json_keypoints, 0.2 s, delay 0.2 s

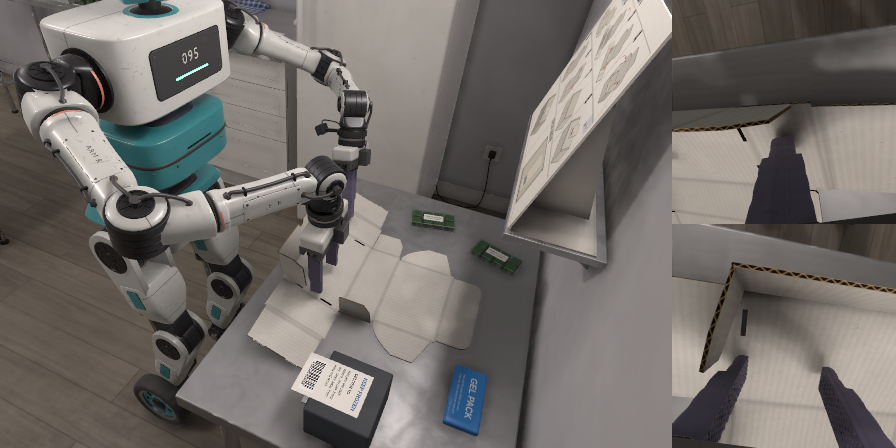R 500 -87 49, -1 10 -100, -4 99 10, 70. L 462 124 53, 16 -32 -94, -1 95 -32, 0. Base. Camera 770 -697 741, -29 71 -64, 91 42 5
{"right": {"points": [500.8, -98.6, 168.8, 501.5, -132.0, 45.0, 497.5, -42.3, 53.7]}, "left": {"points": [443.1, 162.1, 165.0, 461.6, 133.8, 49.5, 461.9, 114.8, 55.9]}, "base": [0.0, 0.0, 0.000]}

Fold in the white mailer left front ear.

{"right": {"points": [478.8, -59.8, 139.0, 481.2, -114.6, 19.0, 476.4, -5.0, 19.0]}, "left": {"points": [360.2, 217.8, 157.3, 384.8, 184.0, 44.4, 384.9, 165.2, 51.8]}, "base": [-0.2, -0.1, 0.000]}
